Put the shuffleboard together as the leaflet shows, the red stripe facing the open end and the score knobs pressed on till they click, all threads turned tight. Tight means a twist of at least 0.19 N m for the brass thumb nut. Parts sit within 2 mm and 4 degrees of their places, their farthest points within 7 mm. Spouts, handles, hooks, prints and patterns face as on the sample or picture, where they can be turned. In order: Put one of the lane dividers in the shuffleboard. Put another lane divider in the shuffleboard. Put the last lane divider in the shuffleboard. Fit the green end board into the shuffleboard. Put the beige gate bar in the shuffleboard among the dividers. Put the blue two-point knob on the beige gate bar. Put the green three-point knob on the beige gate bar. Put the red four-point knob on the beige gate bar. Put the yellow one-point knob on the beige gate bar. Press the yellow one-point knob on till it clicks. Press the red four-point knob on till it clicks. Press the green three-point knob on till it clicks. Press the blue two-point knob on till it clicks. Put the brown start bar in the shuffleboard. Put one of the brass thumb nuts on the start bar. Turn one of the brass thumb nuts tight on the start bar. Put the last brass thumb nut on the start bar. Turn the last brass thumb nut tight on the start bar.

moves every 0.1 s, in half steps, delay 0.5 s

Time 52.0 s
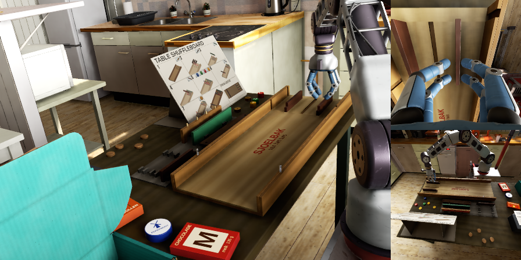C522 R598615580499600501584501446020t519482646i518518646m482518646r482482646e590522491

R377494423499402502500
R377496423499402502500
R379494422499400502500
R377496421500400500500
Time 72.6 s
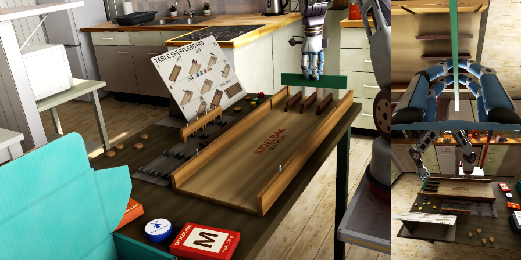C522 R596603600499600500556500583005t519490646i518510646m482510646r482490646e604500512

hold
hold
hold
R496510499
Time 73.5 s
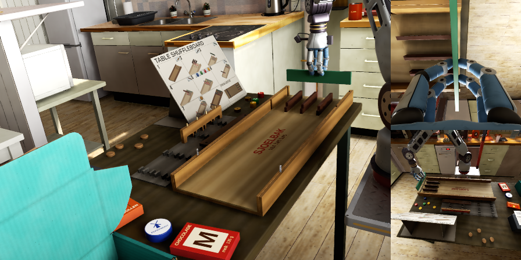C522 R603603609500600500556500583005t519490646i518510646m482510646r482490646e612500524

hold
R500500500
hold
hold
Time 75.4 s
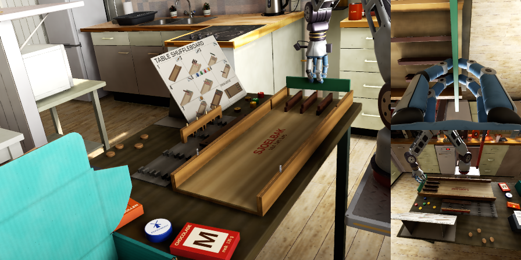C522 R602611608499600500557500582005t519490646i518510646m482510646r482490646e612502526

R500500500
hold
R500504500t500521488i500470482m500470482r500530482
R500510500t500531480i500457468m500458468r500543468
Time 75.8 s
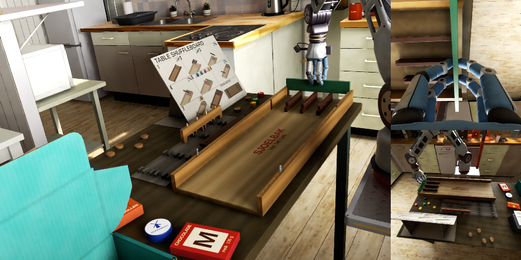C522 R602613608500600500557500582005t519490646i518510646m482510646r482490646e612502527

R500520500t500532478i500456466m500457466r500544466
R500530500t500531479
R500534500m500457467r500543467
R500532500
R502526501
R502518501
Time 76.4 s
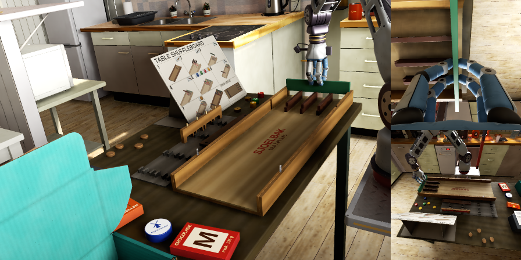C522 R602613608500600500557500582003t519491646i518510646m482510646r482491646e612503527

R502514501
hold
hold
R500510500t500517492i500475487m500475487r500525487
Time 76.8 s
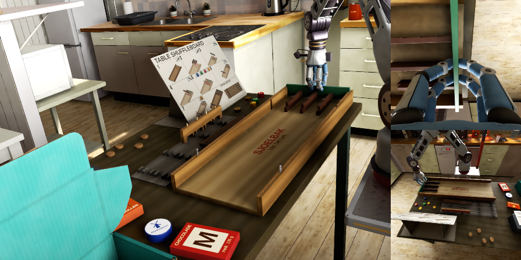C522 R602619608500600500557500582003t519491645i518510646m482510645r482491646e611505530

R500508500t500501500i500499500m500499500r500501500
R500506500t500499500i500500501m500500501r500500501
R500504500i500501500m500501500r500500499
R500502500t500500499r500500499
Rt500500499i500500499m500500499
R500500500t500496500i500505500m500504500r500496500
R500496500t500493500i500508500m500507500r500493500
R500486500t500493501m500507501r500492501
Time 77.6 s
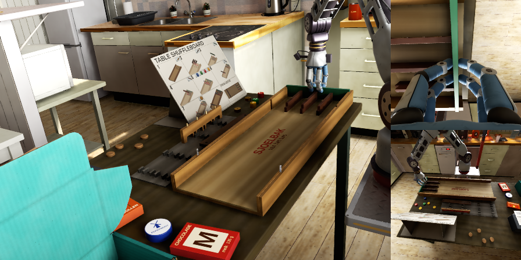C522 R602620608499600500557500582008t519488646i518512646m482512646r482488646e611505530

R498474499t500497501m500504501r500496501
R491462496i500501501
R474454491
R444458478
R414468465
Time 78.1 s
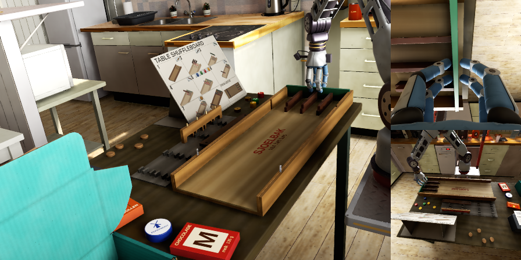C522 R602619608500600500557500582021t519482646i518518646m482518646r482482646e611504530

R389482455
R377490451
R370496450
R368496449
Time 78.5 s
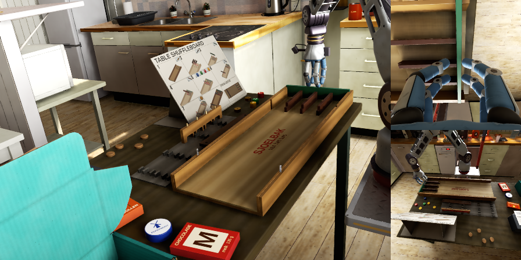C522 R599612607500600501557500582022t519481646i518519647m482519647r482481647e611502527

R370496447
R370496447
R371496449502492501500
R371496449500478500500
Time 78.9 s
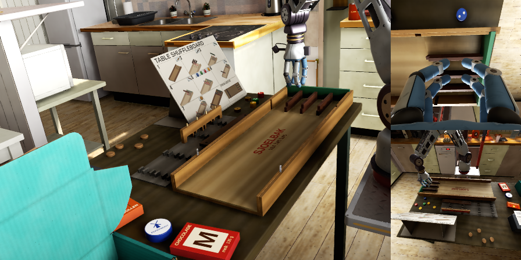C522 R576608598500600500557500582022t519481646i518519647m482519647r482481647e602499520

R376496449500448500500
R379496452499418502500
R380496453499398502500
R380496453499392502500
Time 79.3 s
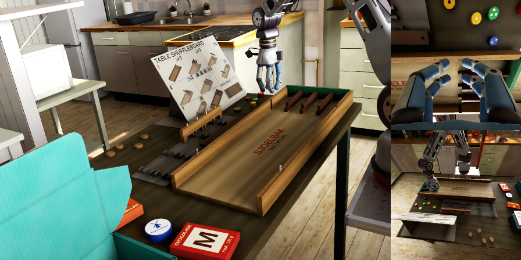C522 R550608587500600500557500582022t519481646i518519647m482519647r482481647e591498515

R383496453498394499500
R386496455500398500500
R396500459499408502500
R409500465499420502500
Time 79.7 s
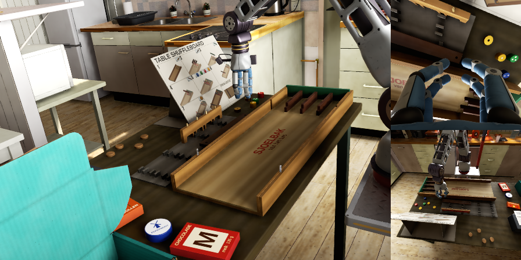C522 R525607577500600501519499598022t519481646i518519647m482519647r482481647e580500512

R421504469497438500500
R432508471500454500500
R446518479500474500500
R464522485
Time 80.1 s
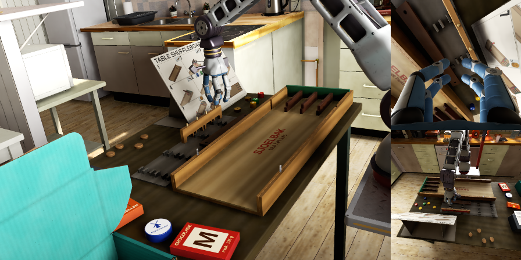C522 R502606568500600501449500586022t519481646i518519647m482519647r482481647e568505510

R482522494
R494514498
hold
hold
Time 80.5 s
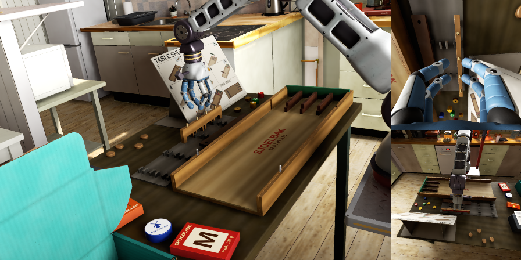C522 R486607561500600500419500558022t519481646i518519647m482519647r482481647e559511509

hold
hold
hold
R508504509
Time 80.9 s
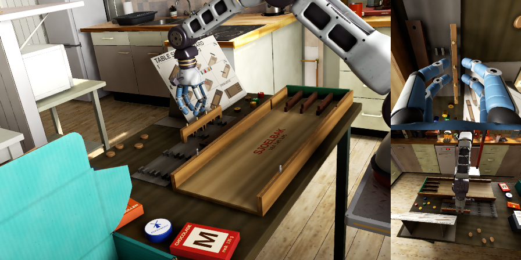C522 R483611560501600500418500557022t519481646i518519647m482519647r482481647e555515509

R516510519
R526522532
R531530536
R525538526
R510540513
R502534504
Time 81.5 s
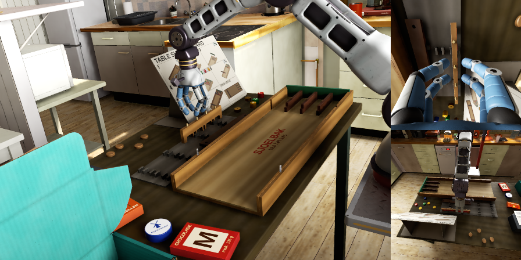C522 R484611561500600500418500557022t519481646i518519647m482519647r482481647e555515509

R500524500
R500512500
hold
hold
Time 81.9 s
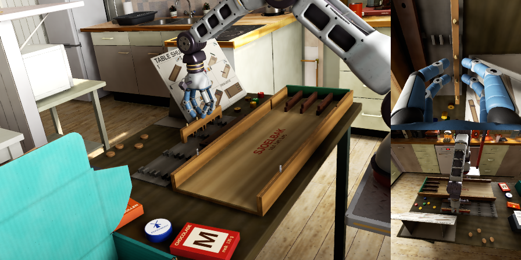C522 R489618567500600500418500557022t519481646i518519647m482519647r482481647e556516513

hold
Rt500501500i500497500m500498500r500502500
Rt500505500i500494500m500495500r500505500
Ri500494500m500494500r500505500
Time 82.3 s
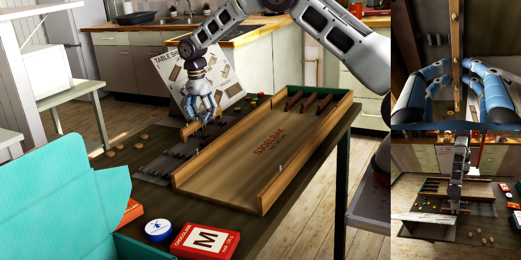C522 R489622567500600500418500557022t519481646i518519647m482519647r482481647e555518514

Rt500505500i500494500m500494500r500505500
Rt500505500i500494500m500494500r500505500
Rt500505500i500493499m500494500r500505500
Rt500501499i500496498m500497499r500502499
Rt500506497i500489495m500490495r500509496
Rt500511494i500482491m500483491r500516492
Rt500515493i500479490m500480490r500521490
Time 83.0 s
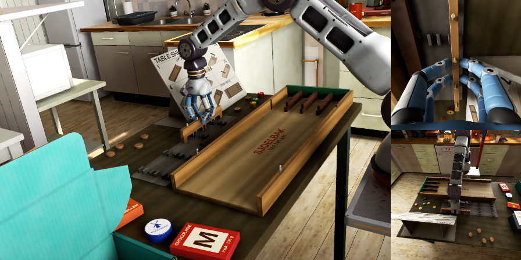C522 R489622567500600500418500557011t519486646i518513647m482514647r482486647e555518514

R500498500m500481491
R500488500t500513494r500520491
R503474500
R514458501
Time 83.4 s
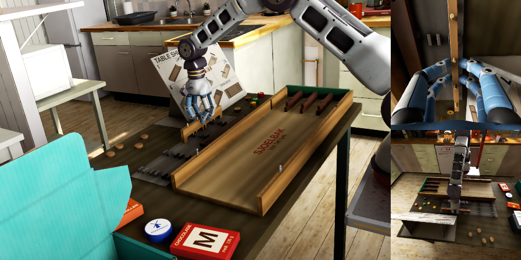C522 R489622567500600500418500557008t519487647i518511647m482511647r482487647e555518514

R532448504
R565450506
R598462509
R626474512
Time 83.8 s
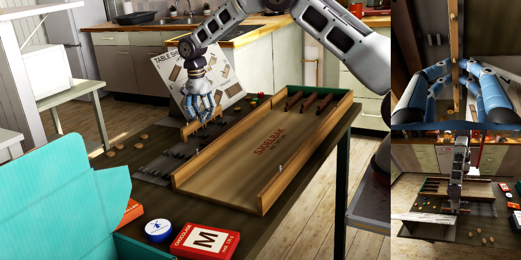C522 R489621567500600500418500557007t519488646i518511647m482511646r482488646e555518514

R638480513
R643484512
R639484511500494500500
R620486510500472500500
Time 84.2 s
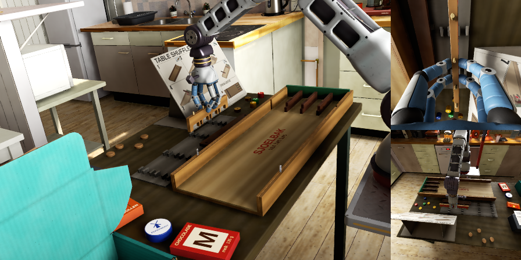C522 R498611568500600500418500557007t519488646i518511647m482511646r482488646e561511512

R603488509498444499500
R594490508498416499500
R594490508500398500500
R594490508500388500500
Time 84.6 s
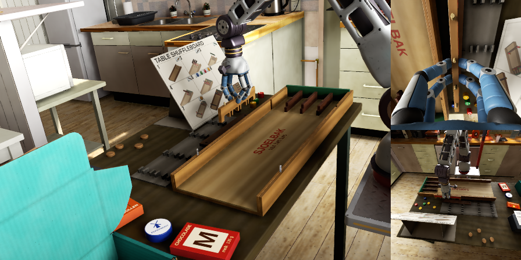C522 R525608570500600500418500557007t519488646i518511647m482511646r482488646e577500509

R594490508500386500500
R591490508500394500500
R584492508501404498500
R572498507501420498500
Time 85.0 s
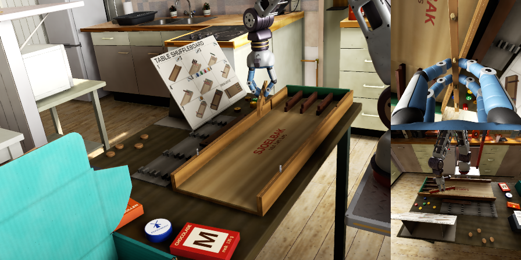C522 R546605572499600500402499518007t519488646i518511647m482511646r482488646e590494505

R564504505501436498500
R551512506500462500500
R538520503498482499500
R520520503
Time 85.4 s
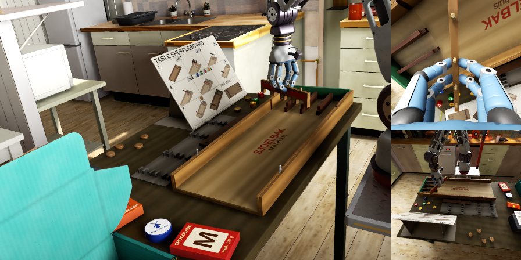C522 R565603574499600500416499446007t519488646i518511647m482511646r482488646e599490502

R507514500
hold
hold
hold
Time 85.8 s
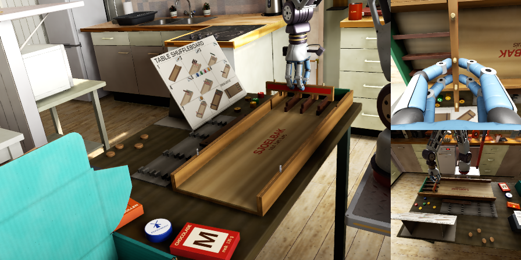C522 R577605575499600500442500419007t519488646i518511647m482511646r482488646e604489501

hold
hold
R501502498502500501500
R501506498
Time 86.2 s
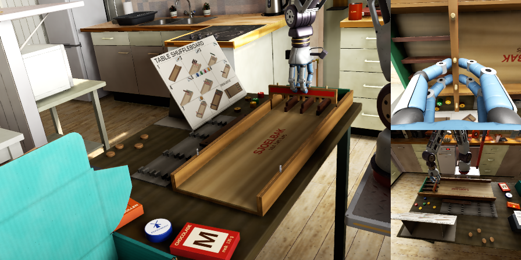C522 R579607575500600500443500418007t519488646i518511647m482511646r482488646e604489503

R501508496502500501500
R500508497
R500506500
R502508501
R500508500
R498508499
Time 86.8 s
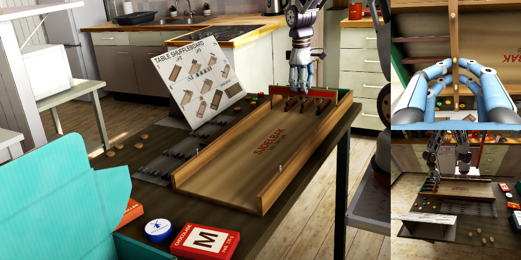C522 R579608575499600501443500418007t519488646i518511647m482511646r482488646e604489503

R497508500
R500510500
R500512500
R499512502
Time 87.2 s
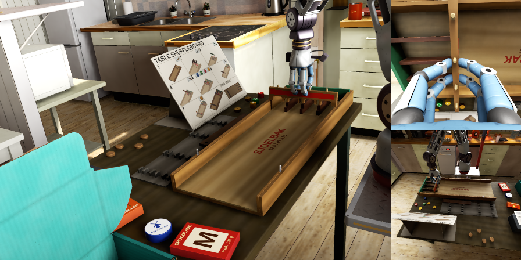C522 R579610575499600501443500418007t519488646i518511647m482511646r482488646e604489503

R499510502
R499508502500500500500
hold
hold
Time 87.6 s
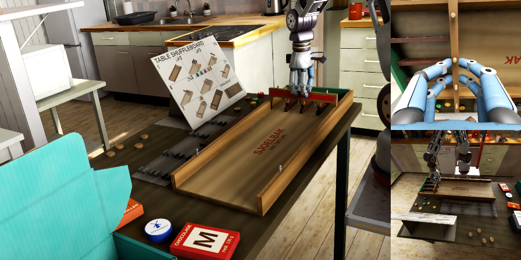C522 R579611575499600501443500418007t519488646i518511647m482511646r482488646e604490504

R497512500t499517492i500476487m500477488r500524488
R497520500t499527484i500463475m500464476r500537476
R496532502t500532479i500456466m500457468r500544467
R498538503t500532479i500456466m500457468
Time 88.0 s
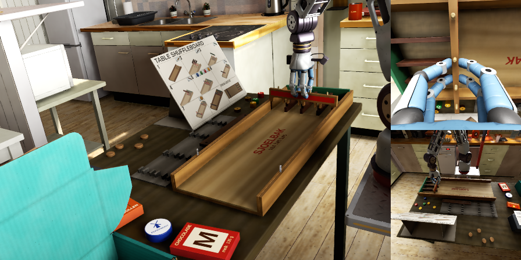C522 R579612575499600501443500418007t519488646i518511647m482511646r482488646e604490504

R498538503
R498534503
R497528500m500457467r500543468
R497520500
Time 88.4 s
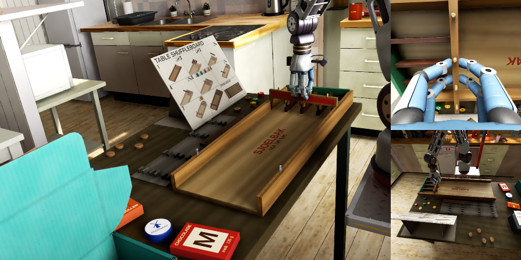C522 R579614575499600501443500418005t518489646i518510646m482510646r482489645e604490505

R499514502
hold
hold
R500510500t500517492i500474487m500475487r500525487
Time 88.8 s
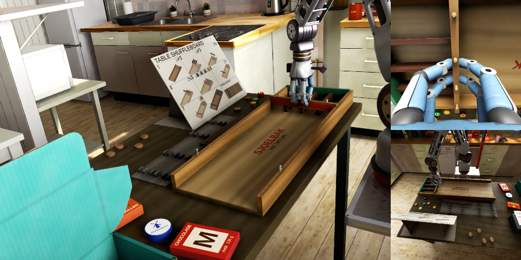C522 R579619575499600501443500418005t519490645i518510646m482510646r482490645e603492509

R500508500t500499500i500499500m500499500r500501500
R500506500i500500501m500500501r500500501
R500504500i500500499m500500499r500500499
R500502500t500500499i500500499m500500499r500500499
Rm500500499r500500499
R500500500t500496500i500504500m500504500r500496500
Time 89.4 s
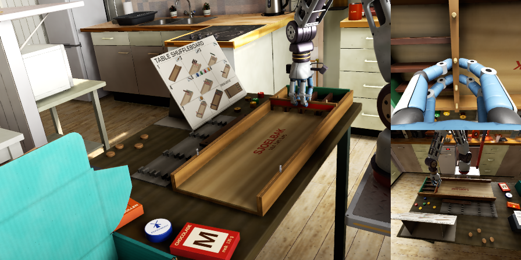C522 R579620575499600501443500418006t519489645i518511646m482511646r482489645e602493509

R500496500t500489501i500511500m500510500r500490500
R500486500t500487502i500514501m500513501r500488501
R499472502t500492501i500509500m500509500r500492501
R495448506t500498501
R491430516m500501500
R482430537500498500500
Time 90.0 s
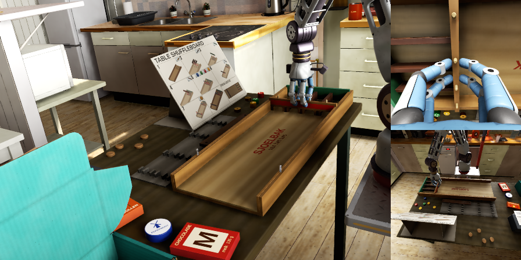C522 R579620575499600501443500418012t519486645i518514646m482514646r482486645e602492509

R470442560500496500500i500499501
R457464588498496499500
R445480606498496499500
R440496620498496499500
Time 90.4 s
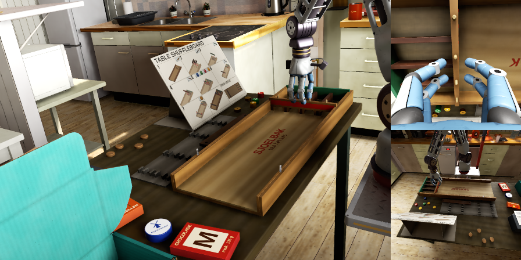C522 R578612576499600501443500418035t519475647i518525646m482525646r482476646e604490505

R439502622500494500500
R445518611
R451534593500496500500
R465552566
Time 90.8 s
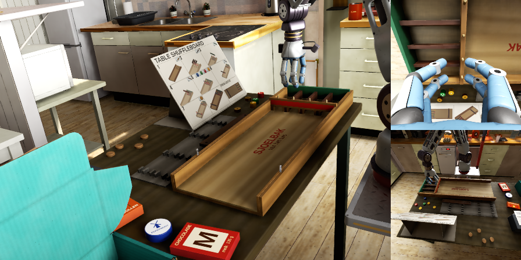C522 R573602586499600501444500417034t519475647i518525647m482526646r482476646e602492509

R476566545
R490562523
R496552509
R500530500
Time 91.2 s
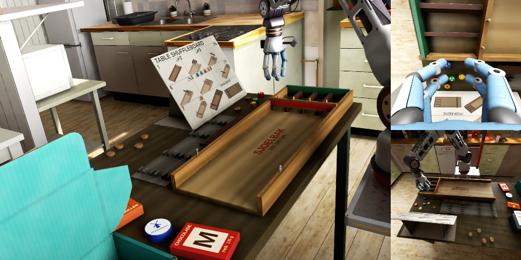C522 R561603610500600500447500415034t519475647i518525647m482526646r482476646e593506528

R500518500
hold
hold
hold
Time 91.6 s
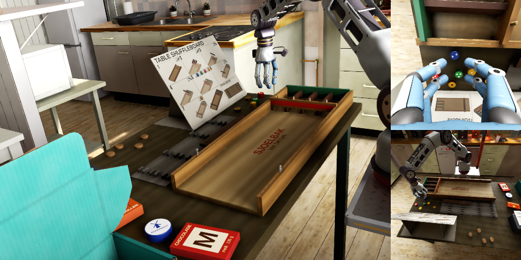C522 R556616620500600499448499415033t519475647i518525647m482526646r482476646e588519539

R499512502502500501500
R499528504
R499546504
R500552503
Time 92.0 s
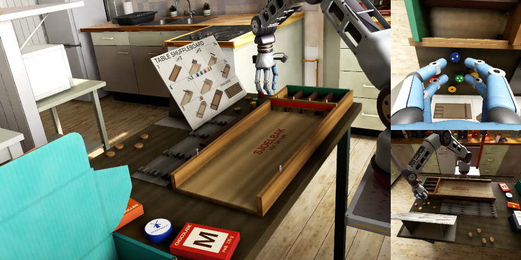C522 R556619620500600500448500415033t519475647i518525647m482526646r482476646e588519540

R499544502
R500528500
R500514500
hold
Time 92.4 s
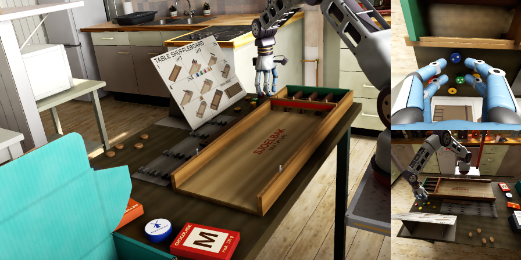C522 R555622621499600500448500415033t519475647i518525647m482526646r482476646e588520540

hold
hold
Rt500504499i500495499m500497500r500503500
Rt500506499i500494499m500494500r500504500
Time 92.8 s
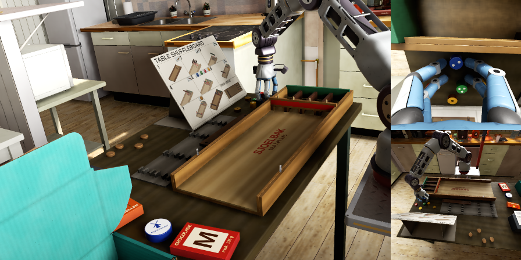C522 R555630621500600500448500415033t519475647i518525647m482526646r482476646e587524543

Rt500505500i500494500r500505500
Rt500504500i500495500m500496500r500504500
Rt500499500i500501500m500496500r500504500
Ri500501500m500496500r500504500
Rt500506498i500491497m500494498r500506498
Rt500512496i500483494m500488495r500512495
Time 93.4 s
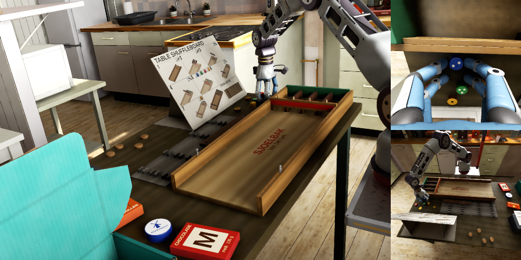C522 R555630621500600500448500415027t519479646i518521646m482523646r482478646e587524543

Rt500515495i500479492m500484493r500516493
hold
R500492500t500515495i500479492
R500482500
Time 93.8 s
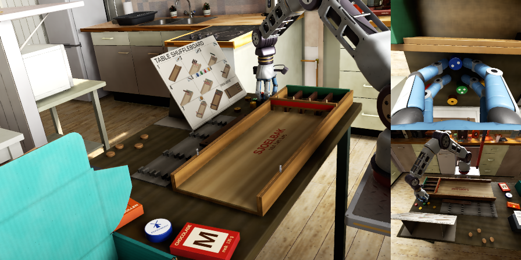C522 R555630621500600500448500415025t519479646i518520647m482517646r482483646e587524543

R500462500500508500500
R500446497500524500500
R502432494500550500500
R503428490500578500500
